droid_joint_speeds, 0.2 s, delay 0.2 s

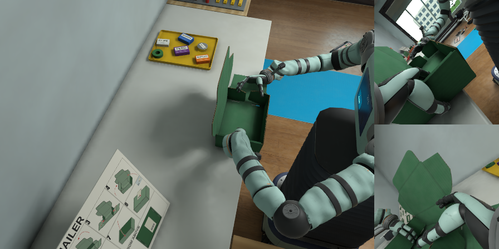R joints 12 41 -20 108 136 -27 3, 461 -124 884, -1 100 -2, 100 1 8, 80, tips 13 -7 104, 18 85 105, 4 86 105. L joints 66 59 -68 103 117 -51 -31, 465 97 822, 0 -11 -99, -4 99 -11, 48, tips 13 -11 105, 18 -70 106, 3 -72 105. Torso joints 202. Base. Camera 485 774 1812, 15 -58 -80, -96 -27 1

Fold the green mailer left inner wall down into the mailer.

[0.00, 0.00, 0.00, 0.00, 0.00, 0.00, 0.00, 0.01, 0.000, 0.000, 0.000, 0.000, 0.000, 0.000, 0.000, 0.000, 0.000, 0.00, 0.00, 0.00, 0.00, 0.00, 0.00, 0.01, 0.71, 0.000, -0.012, -0.003, 0.000, 0.009, -0.002, 0.000, 0.012, -0.003, 0.000, 0.000, 0.000, 0.00]
